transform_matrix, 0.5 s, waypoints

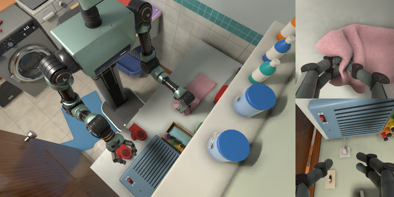R 511 -260 1144, 77 0 -64, 0 100 0, 45, tips 0 -32 145, 12 31 146, -12 30 146. L 500 226 894, -1 15 -99, -12 98 15, 2, tips 0 8 142, 12 -11 145, -12 -9 144. Base. Camera 605 -218 2033, -27 25 -93, 69 72 0
right matrix: -0.644 -0.001 0.765 0.511 0.000 1.000 0.001 -0.260 -0.765 0.001 -0.644 1.144; gripper: 0.045; thumb: 0.000 -0.032 0.145; index: 0.012 0.031 0.146; middle: -0.012 0.030 0.146
left matrix: -0.992 -0.124 -0.015 0.500 -0.125 0.981 0.150 0.226 -0.004 0.151 -0.989 0.894; gripper: 0.002; thumb: 0.000 0.008 0.142; index: 0.012 -0.011 0.145; middle: -0.012 -0.009 0.144
base: 0.000 0.000 0.000

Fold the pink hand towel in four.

right matrix: -0.644 0.000 0.765 0.511 0.000 1.000 0.001 -0.260 -0.765 0.000 -0.644 1.144; index: 0.012 0.031 0.147; middle: -0.012 0.031 0.146
left matrix: -0.992 -0.121 0.019 0.497 -0.119 0.988 0.102 0.257 -0.031 0.099 -0.995 0.926; gripper: 0.000; thumb: 0.000 -0.010 0.133; index: 0.012 0.005 0.138; middle: -0.012 0.005 0.138
